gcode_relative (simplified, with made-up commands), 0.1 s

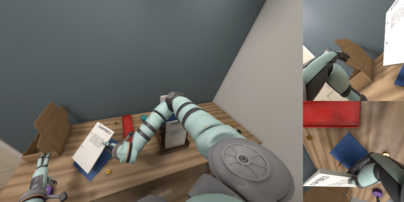R 468 -44 124, 91 41 -3, -6 7 -100, 0, tips 6 32 104, 19 40 104, 6 50 104. L 502 187 100, 64 -6 -77, -76 7 -64, 81, tips 13 25 95, 18 -104 95, 3 -104 96. Base. Camera 110 -51 644, 62 -49 -61, -59 -81 5

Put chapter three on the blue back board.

T1 G91 G1 X-0.3 Y-0.5 Z-7.9 A-0.5 B0.2 C-0.2 S0.0
